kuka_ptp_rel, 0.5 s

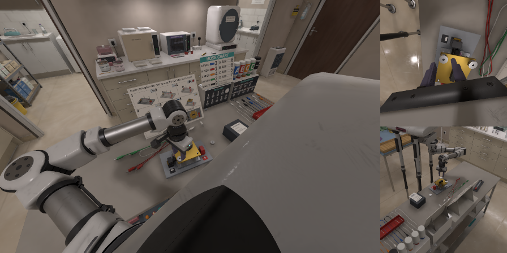R joints -23 92 78 133 80 97 154, 489 -234 126, 0 0 -100, 100 10 0, 36. Torso joints 646. Base. Camera 230 -56 591, 53 -49 -69, -68 -73 0

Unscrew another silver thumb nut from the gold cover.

PTP_REL {A1 -0.37, A2 -2.54, A3 4.12, A4 1.03, A5 4.55, A6 -1.38, A7 8.29}
